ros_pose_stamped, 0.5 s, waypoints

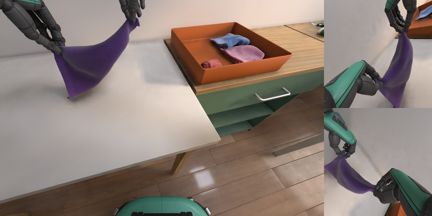R 604 79 995, 10 9 -99, 72 68 13, 0, tips 15 40 124, 16 57 125, 4 53 126, -13 48 122, -27 50 109. L 539 261 947, 14 -3 -99, -98 12 -14, 1, tips 15 -40 124, 17 -58 126, 5 -55 125, -13 -50 122, -28 -51 110. Base. Head 0 32. Camera 245 0 1088, 60 0 -80, 0 -100 0
right_pose: {position: {x: 0.6041, y: 0.0786, z: 0.9951}, orientation: {x: 0.394, y: 0.917, z: 0.061, w: 0.026}}
right_gripper: {position: 0.0000}
right_thumb: {thumb_x: 0.0148, thumb_y: 0.0399, thumb_z: 0.1240}
right_index: {index_x: 0.0164, index_y: 0.0566, index_z: 0.1255}
right_middle: {middle_x: 0.0042, middle_y: 0.0526, middle_z: 0.1263}
right_ring: {ring_x: -0.0125, ring_y: 0.0481, ring_z: 0.1221}
right_little: {little_x: -0.0270, little_y: 0.0503, little_z: 0.1095}
left_pose: {position: {x: 0.5385, y: 0.2606, z: 0.9467}, orientation: {x: -0.663, y: 0.746, z: -0.055, w: 0.043}}
left_gripper: {position: 0.0010}
left_thumb: {thumb_x: 0.0152, thumb_y: -0.0404, thumb_z: 0.1239}
left_index: {index_x: 0.0170, index_y: -0.0583, index_z: 0.1257}
left_middle: {middle_x: 0.0048, middle_y: -0.0546, middle_z: 0.1253}
left_ring: {ring_x: -0.0128, ring_y: -0.0497, ring_z: 0.1218}
left_little: {little_x: -0.0280, little_y: -0.0515, little_z: 0.1097}
base: {forward: 0.0000, left: 0.0000, turn_left: 0.000}
head: {pan: -0.001, tilt: 0.559}

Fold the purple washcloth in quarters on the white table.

right_pose: {position: {x: 0.6439, y: 0.0872, z: 0.9775}, orientation: {x: 0.387, y: 0.920, z: 0.060, w: 0.025}}
right_thumb: {thumb_x: 0.0194, thumb_y: 0.0740, thumb_z: 0.1058}
right_index: {index_x: 0.0197, index_y: 0.0371, index_z: 0.1169}
right_middle: {middle_x: 0.0050, middle_y: 0.0414, middle_z: 0.1203}
left_pose: {position: {x: 0.5748, y: 0.2682, z: 0.9315}, orientation: {x: -0.663, y: 0.745, z: -0.056, w: 0.044}}
left_gripper: {position: 0.0000}
left_thumb: {thumb_x: 0.0197, thumb_y: -0.0735, thumb_z: 0.1057}
left_index: {index_x: 0.0200, index_y: -0.0381, index_z: 0.1168}
left_middle: {middle_x: 0.0046, middle_y: -0.0455, middle_z: 0.1202}
left_ring: {ring_x: -0.0127, ring_y: -0.0492, ring_z: 0.1218}
